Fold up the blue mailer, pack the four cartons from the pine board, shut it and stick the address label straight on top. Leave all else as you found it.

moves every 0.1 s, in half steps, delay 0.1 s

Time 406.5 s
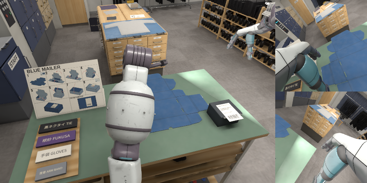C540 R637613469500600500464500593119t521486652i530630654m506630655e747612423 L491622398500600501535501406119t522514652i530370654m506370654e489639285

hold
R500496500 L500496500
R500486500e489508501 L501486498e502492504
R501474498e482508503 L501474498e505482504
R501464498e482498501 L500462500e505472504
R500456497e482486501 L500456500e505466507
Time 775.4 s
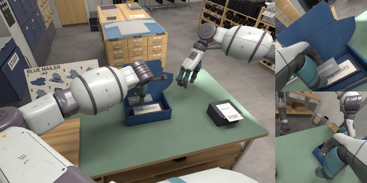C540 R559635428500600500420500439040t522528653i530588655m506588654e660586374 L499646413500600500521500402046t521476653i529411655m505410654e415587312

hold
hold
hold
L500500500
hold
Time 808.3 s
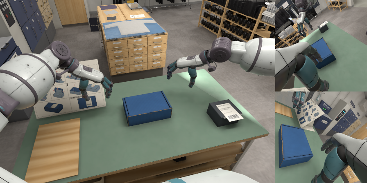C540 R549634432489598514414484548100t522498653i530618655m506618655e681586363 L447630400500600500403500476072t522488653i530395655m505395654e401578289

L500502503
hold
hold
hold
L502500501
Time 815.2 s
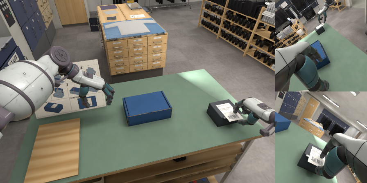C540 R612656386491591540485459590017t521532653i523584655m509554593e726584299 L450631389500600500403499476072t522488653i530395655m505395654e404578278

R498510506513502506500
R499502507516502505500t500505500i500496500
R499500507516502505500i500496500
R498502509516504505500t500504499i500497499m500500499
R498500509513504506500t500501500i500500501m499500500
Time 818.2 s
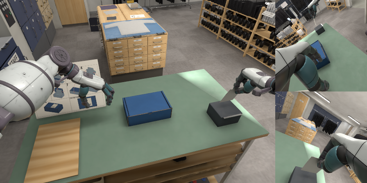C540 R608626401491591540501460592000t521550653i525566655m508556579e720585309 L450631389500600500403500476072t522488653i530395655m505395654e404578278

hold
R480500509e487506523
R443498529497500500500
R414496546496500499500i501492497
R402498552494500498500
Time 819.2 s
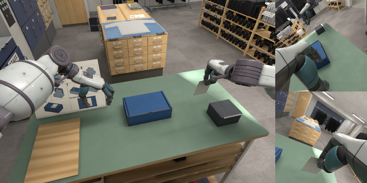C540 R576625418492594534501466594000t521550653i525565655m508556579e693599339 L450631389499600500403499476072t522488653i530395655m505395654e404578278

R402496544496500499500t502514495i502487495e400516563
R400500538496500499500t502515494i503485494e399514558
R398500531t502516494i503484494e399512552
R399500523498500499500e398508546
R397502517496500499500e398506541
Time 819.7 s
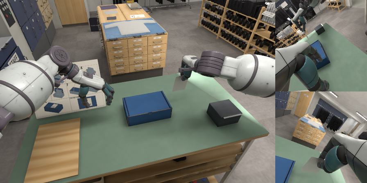C540 R549625428493595530500470595000t522551652i526565655m508556579e667603355 L450631389499600500403499476072t522488653i530395655m505395654e404578278

R396502511e395504534
R395504505497500500500e396504529
R396508498497500500500e397504525
R395510493496500499500e397504519
R395506487e396500514
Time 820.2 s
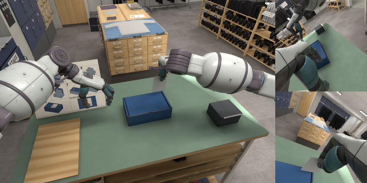C540 R522626429494596526500474597000t522551652i526565655m508556579e639605364 L450631389499600500403499476072t522488653i530395655m505395654e404578278

R395506484498500499500t502513496i501487495e397498509
R419508486498500499500t502515495i502485494e421500506
R459504493t502513496i502487495
Rt503515495i503485494
Rt502510497i501490496
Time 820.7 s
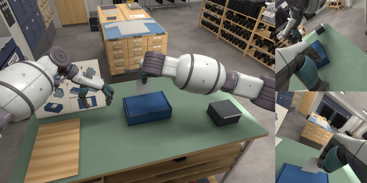C540 R502628426495597524500476597000t521550653i525565655m508556579e618605366 L449631389500600500403500476072t522488653i530395655m505395654e404578278

R503500500499500502500t502506498i501494498
hold
hold
hold
hold
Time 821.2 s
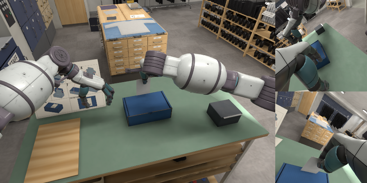C540 R502628426494597523500477597000t522550653i525566655m508556579e618605366 L449631389500600500403500476072t522488653i530395655m505395654e404578278

R502500501
R502502501
hold
R500500500
hold
R501502498503500500500
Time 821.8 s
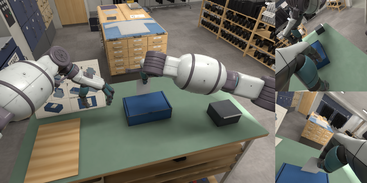C540 R503628426494597523500477597000t522550653i525566655m508556579e618605366 L450631389500600500403500476072t522488653i530395655m505395654e404578278

R505518497512502502500
R509532492520504504500
R508534493515504504500t502507498i501492497
R504524495t502509497i501490496
R503518490t502507498i501492497
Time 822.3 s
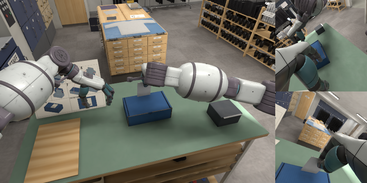C540 R504633426493594533503467594000t522550653i525566655m508556579e621609365 L450631389500600500403500476072t522488653i530395655m505395654e404578278

R502516481i501493498e508506496
R505518475e508506496
R507518472498500499500t502507498
R506516479
hold
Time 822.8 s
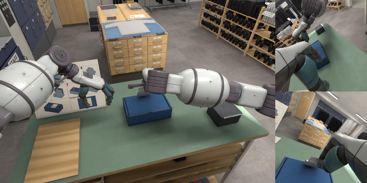C540 R505637421493594533503467594000t521549653i525565655m508556579e623612363 L450631389500600500403500476072t522488653i530395655m505395654e404578278

hold
hold
R502514491496500499500
R504526483491500498500
R506536477490500497500
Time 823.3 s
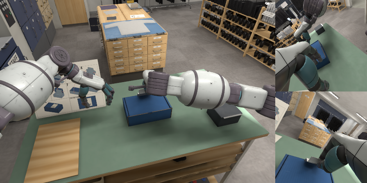C540 R505639419494595532503469595000t521549653i525565655m508556579e623613363 L449631389500600500403500476072t522488653i530395655m505395654e404578278

R505536478491500498500
R504538483491500498500e502512494
R503536490490500497500e501508496
R502528494491500498500t502508497i501493497e500506497
R502524494i501494498
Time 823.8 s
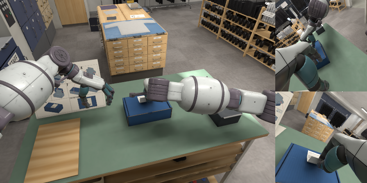C540 R507649414496597523502477597000t522549653i525565655m508556579e623617361 L450631389500600500403500476072t522488653i530395655m505395654e404578278

R501518496497500500500t502507498
R501510498
R500504500
hold
hold
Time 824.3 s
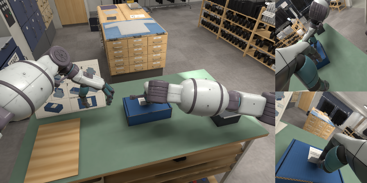C540 R507653413496598521502479598000t522549653i525565655m508556579e623618360 L450631389500600500403500476072t522488653i530395655m505395654e404578278

R500500503488494496500t501503499i501497499
R499500504477490494500t500499500i500499500
R499500507472488493500i500501500
R498500506471488495500
R498504506471488495500e487482510
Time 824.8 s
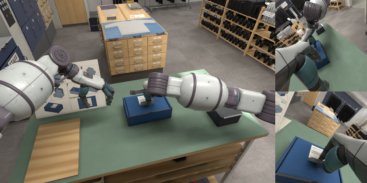C540 R507653413499600508496492600000t521548653i525566655m508556579e622616361 L450631389500600500403499476072t522488653i530395655m505395654e404578278

R498510506468492495500t500499500i500501500
R498514509468494495500t500496500i499504500
R498514509471494495500t501498500i499503499m500499503
R500514503t501495500i499506499m500500502
R501510498497496500500i500503500m500501504
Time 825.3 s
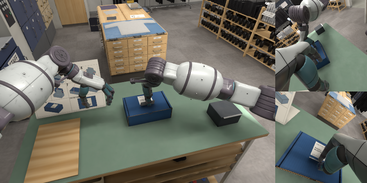C540 R507654413504598480488520597000t520544653i524570655m508556579e617613363 L450631388499600500403499476072t522488653i530395655m505395654e404578278

R502506494506498502500t502494500i499506501m500501505
R502504491507498501500t502494500i499507502m500498508
R502504491504498501500t501490500i498512501m500499505
R501504493504498501500t501493500i498512502
R501502493504498501500t500491500i497517502m500500503
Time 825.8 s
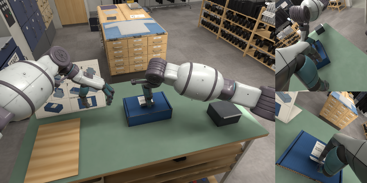C540 R507655412504598482486518597003t522539653i525570653m508555588e619614363 L450631389500600500403500476072t522488653i530395655m505395654e404578278

R502504494504498501500t499497500i497517502m500500503
R504506495504500501500t499498500i497518501
R504508495503500500500i498516501m500500502
R504508495503500500500t500496501i498518501
R504508495t500497500i498516501
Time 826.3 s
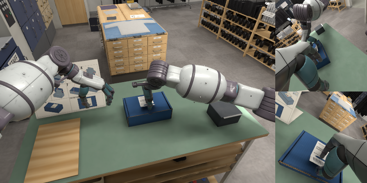C540 R507654410503599486484514598018t522531653i523584654m509555591e621615362 L450631388500600500403500476072t522488653i530395655m505395654e404578278

R504508495503500500500t500494500i498518500e508498499
R504510498t500496500i498514500
R504510498500498500500t500494500i498516500
R503508497500498500500t500492500i498515500
R502496501507498501500t500494500
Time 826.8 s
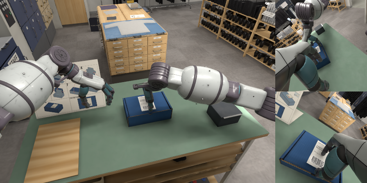C540 R507654409502599489483511598031t521525653i521598654m509555592e623614362 L450631388500600500403500476072t522488653i530395655m505395654e404578278

R499484507512500502500
R496484520512500502500t500498500i501498500
R493492531509500502500i502490501
R491500536506500502500i502488501
R491504536506500502500i501492500
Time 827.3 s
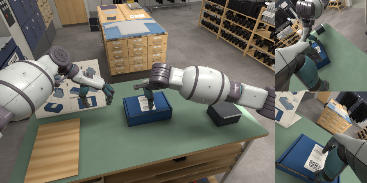C540 R507652413501600497482503598042t521518653i521607654m509555592e624614362 L450631389500600500403500476072t522488653i530395655m505395654e404578278

R494512523
R498520509e503502500
R500522500
R501520498
R501516498
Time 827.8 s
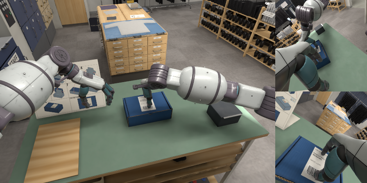C540 R505655418500600500482500598038t521518653i522598654m509555592e623614362 L450631389500600500403499476072t522488653i530395655m505395654e404578278

R501516498
R500516500498500499500i500499501
hold
hold
hold
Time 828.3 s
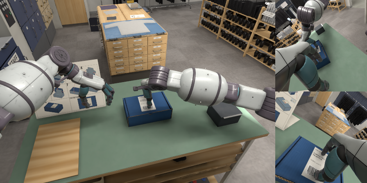C540 R505655418499600502482498598038t521518653i521598655m509555592e623615362 L450631388500600500403500476072t522488653i530395655m505395654e404578278

R503470500t500498500i500502500
R507426501t500495500i501506500e502464517
R523396506t500491500i500509500e518450519
R549404503t500489500i500510500e537454515
R576428505t500489500i500510500e563468505
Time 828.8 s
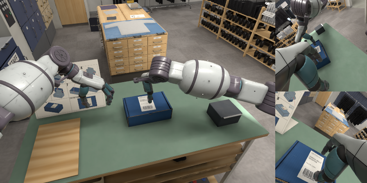C540 R507643418500600501481499598045t521513653i522603655m509555592e624609364 L449631389500600500403500476072t522488653i530395655m505395654e404578278

R595454507t500489500i500510500e581480496
R605470510t500489500i500511500e591488489
R608478510t500488500i500511500e595488484
R608480510t500489499i500510498e596488480
R607480507t500491498i500508498e595486474
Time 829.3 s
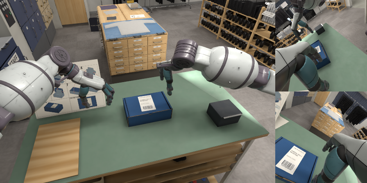C540 R531630420500600501482499598072t521495653i521621655m509555592e646603363 L450631389500600500403500476072t522488653i530395655m505395654e404578278

R607482507e594484470
R609482508
R609482508
R601482509
R562488506
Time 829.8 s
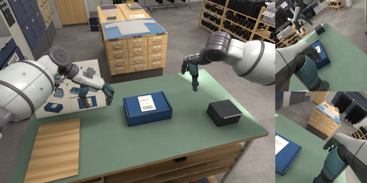C540 R560625422500600501481499598085t521486652i521629653m509555592e670600355 L450631389500600500403500476072t522488653i530395655m505395654e404578278

R522496502
hold
R497502500
hold
hold
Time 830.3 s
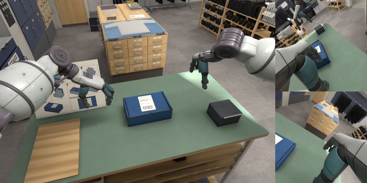C540 R568623423500600500481500598085t521486651i521629653m509555592e676598352 L449631389500600500403500476072t522488653i530395655m505395654e404578278

hold
R503500500
hold
hold
hold
